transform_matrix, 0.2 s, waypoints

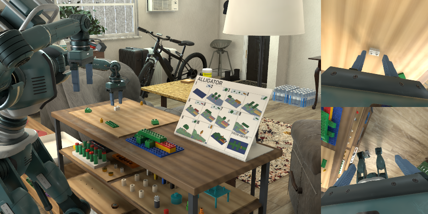R 331 -120 327, 0 0 -100, 0 -100 0, 110. L 207 635 55, 0 0 -100, -57 -82 1, 46. Base. Camera 825 -1292 590, -18 95 -27, 98 18 -1
right matrix: 1.000 0.000 0.000 0.331 0.000 -1.000 0.001 -0.120 0.000 -0.001 -1.000 0.327; gripper: 0.110
left matrix: 0.824 -0.566 -0.004 0.207 -0.566 -0.824 -0.004 0.635 -0.001 0.005 -1.000 0.055; gripper: 0.046
base: 0.000 0.000 0.000

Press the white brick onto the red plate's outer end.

right matrix: 1.000 0.000 0.000 0.331 0.000 -1.000 0.000 -0.120 0.000 0.000 -1.000 0.327
left matrix: 0.825 -0.566 -0.004 0.209 -0.566 -0.825 -0.003 0.636 -0.002 0.005 -1.000 0.046
